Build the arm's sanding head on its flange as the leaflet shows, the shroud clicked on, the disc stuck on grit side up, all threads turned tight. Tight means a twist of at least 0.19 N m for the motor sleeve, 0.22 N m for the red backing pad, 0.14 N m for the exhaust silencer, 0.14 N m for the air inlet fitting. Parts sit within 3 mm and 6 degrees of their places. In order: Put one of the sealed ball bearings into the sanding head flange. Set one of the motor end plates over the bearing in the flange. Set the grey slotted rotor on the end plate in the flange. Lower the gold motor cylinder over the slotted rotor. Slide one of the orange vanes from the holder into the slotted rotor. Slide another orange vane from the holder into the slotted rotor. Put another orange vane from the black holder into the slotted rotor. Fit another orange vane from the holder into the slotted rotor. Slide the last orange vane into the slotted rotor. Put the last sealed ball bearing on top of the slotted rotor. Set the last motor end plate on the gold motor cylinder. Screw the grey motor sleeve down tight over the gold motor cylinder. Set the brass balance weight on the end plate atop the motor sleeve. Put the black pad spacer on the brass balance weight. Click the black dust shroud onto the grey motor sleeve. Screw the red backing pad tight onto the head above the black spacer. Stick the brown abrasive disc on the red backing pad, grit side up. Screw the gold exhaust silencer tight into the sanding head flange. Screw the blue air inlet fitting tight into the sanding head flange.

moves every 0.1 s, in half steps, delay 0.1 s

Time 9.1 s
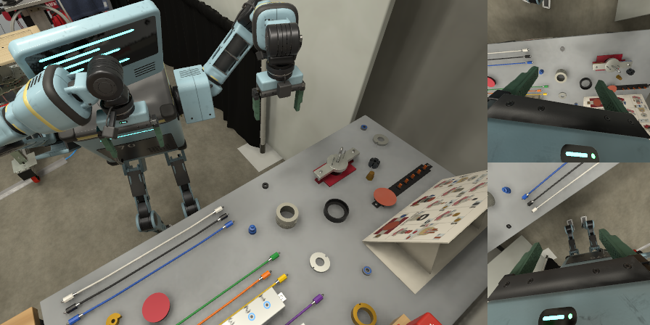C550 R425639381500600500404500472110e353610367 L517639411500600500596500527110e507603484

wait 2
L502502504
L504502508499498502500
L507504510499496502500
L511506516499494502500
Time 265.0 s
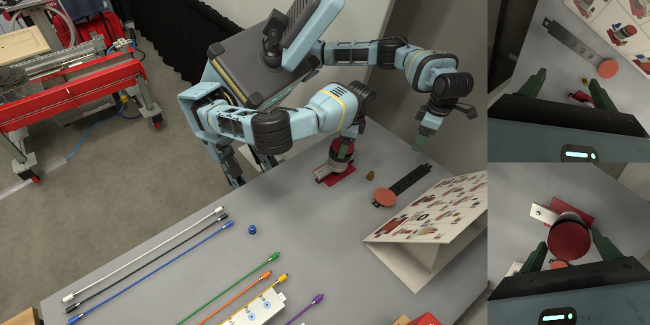C550 R578688422500600501521499598086e512628381 L637679416500600500441500419082e628642491

R500500500500398500500
R500500500500398500500
R500502502500398500500
R500502500500398500500e503516495
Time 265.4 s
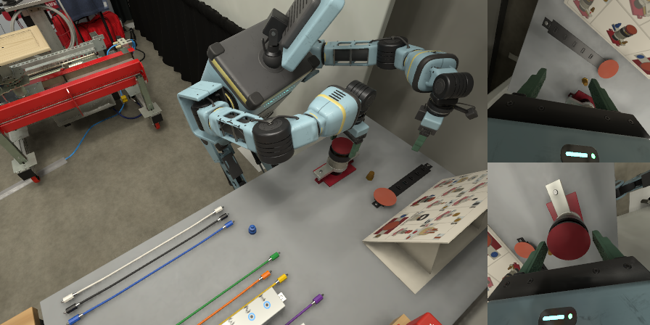C550 R578688422500600501445500584086e513634379 L637679416500600500441500419082e628642491

R500500500500400500500
R500500500500400500500
R500500500500398500500
R500500500500398500500
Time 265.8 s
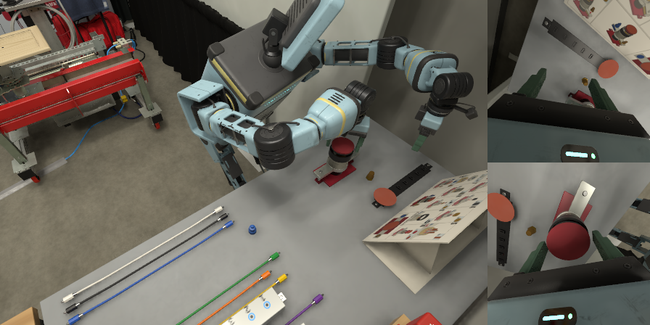C550 R578688422500600501405500531086e514638378 L637679416500600500441500419082e628642491

R500500500500398500500e504510499
R500500500500398500500
R500500500500398500500
R500502500500398500500
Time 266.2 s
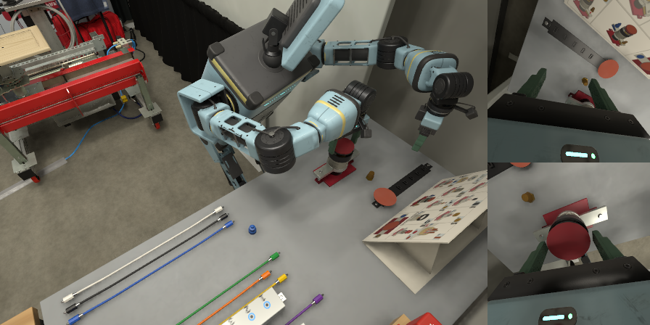C550 R578688422500600501416501446086e514641377 L637679416500600500441500419082e628641491

R500500500500396500500
R500500500500398500500
R500500500498398500500
R500500500498398500500e504508501
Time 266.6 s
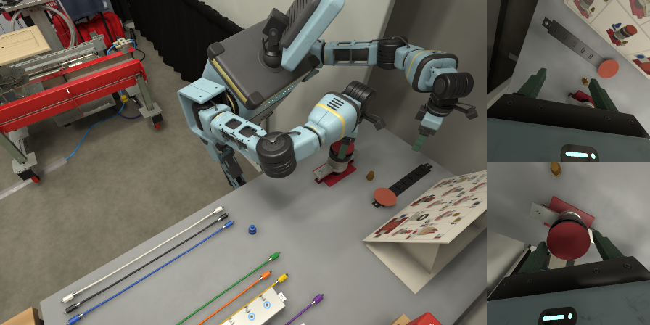C550 R578688421500600501479501402086e515645377 L637679416500600500441500419082e628641491

R500500500500418500500
R500500500500460500500
hold
R500500500500500500500
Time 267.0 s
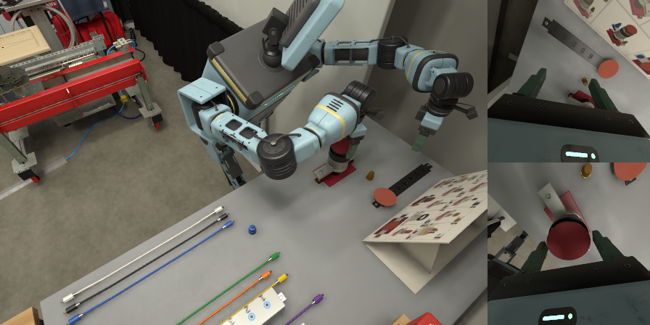C550 R578688422500600500526500403086e516647377 L637679416500600500441500419082e628641491

R500500500500500500460
R500500500500500500460
R500500500500500500460
R500500500500500500490
